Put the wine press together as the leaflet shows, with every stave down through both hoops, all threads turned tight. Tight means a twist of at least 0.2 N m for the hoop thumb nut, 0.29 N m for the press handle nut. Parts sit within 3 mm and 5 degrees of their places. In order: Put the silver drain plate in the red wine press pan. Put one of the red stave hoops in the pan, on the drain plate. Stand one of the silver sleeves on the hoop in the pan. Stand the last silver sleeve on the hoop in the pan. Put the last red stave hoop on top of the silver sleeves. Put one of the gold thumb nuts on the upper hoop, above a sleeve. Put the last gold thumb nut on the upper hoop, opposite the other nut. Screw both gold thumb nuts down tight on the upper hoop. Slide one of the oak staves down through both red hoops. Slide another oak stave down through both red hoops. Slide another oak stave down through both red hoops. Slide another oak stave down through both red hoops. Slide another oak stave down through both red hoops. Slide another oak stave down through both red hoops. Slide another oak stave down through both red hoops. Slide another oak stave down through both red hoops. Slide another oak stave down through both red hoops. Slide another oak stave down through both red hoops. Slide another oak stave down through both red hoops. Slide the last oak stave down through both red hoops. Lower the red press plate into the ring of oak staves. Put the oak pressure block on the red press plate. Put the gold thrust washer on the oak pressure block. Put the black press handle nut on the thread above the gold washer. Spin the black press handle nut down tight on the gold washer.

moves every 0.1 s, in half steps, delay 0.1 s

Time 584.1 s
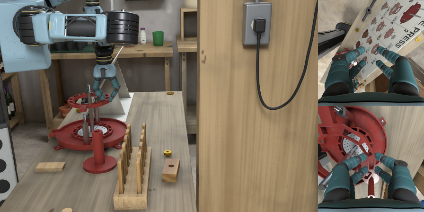C519 R446607586500600500600500498013t518485630i519515630m481515630r481487630e471535517 L425562673500600500579500561024t519520631i519480631m481480631r481520631e360525709

R498512499501500503500e501498504
R500524500501498504500e501506503 Le502504501
R500530500
R500526500501500503500
R499522497
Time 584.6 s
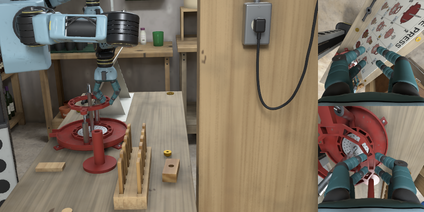C519 R447612587499600500600501498013t518485630i519515630m481515630r481487630e471536517 L425562673500600500579500561024t519520631i519480631m481480631r481520631e360525709

R499520497
hold
hold
hold
